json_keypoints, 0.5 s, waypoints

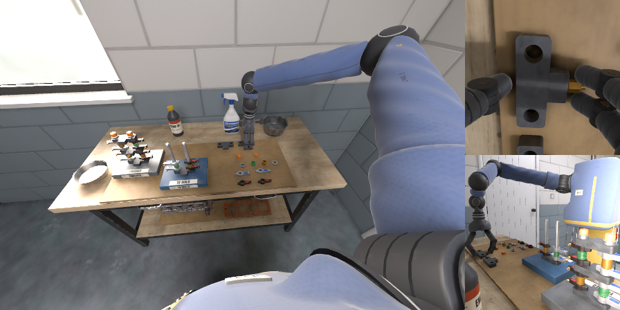R 798 -293 36, 0 1 -100, -98 17 0, 61, tips 0 -42 177, 15 42 178, -15 41 178. Base. Head -15 45. Camera 136 -28 656, 67 -18 -72, -26 -97 0
{"arm": {"points": [798.6, -294.4, 155.7, 838.5, -300.3, 35.6, 758.3, -286.3, 35.9], "thumb": [0.0, -42.5, 176.7], "index": [15.2, 41.6, 178.4], "middle": [-15.2, 41.1, 178.1]}, "base": [0.0, 0.0, 0.000], "head": [-0.264, 0.792]}

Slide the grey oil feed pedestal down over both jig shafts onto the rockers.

{"arm": {"points": [798.5, -294.6, 155.4, 826.8, -298.4, 35.3, 770.1, -288.5, 35.4], "thumb": [0.0, -37.0, 176.3], "index": [15.2, 32.8, 178.5], "middle": [-15.2, 33.4, 178.1]}}
